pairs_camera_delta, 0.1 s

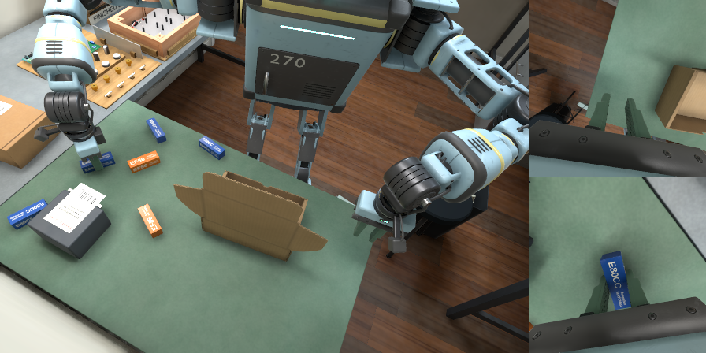R -476 -42 891, -12 56 82, -50 -75 44, 27. L 230 130 717, -12 57 81, -94 -34 10, 26. Base. Camera 777, 12 -57 -82

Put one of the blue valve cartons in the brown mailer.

R: position x=+9 y=-12 z=-21 grip=-3 | L: position x=+0 y=+0 z=+0 rotation rx=+0.0 ry=+0.1 rz=+0.0 | base forward=+0 left=+0 turn_left=+0.0
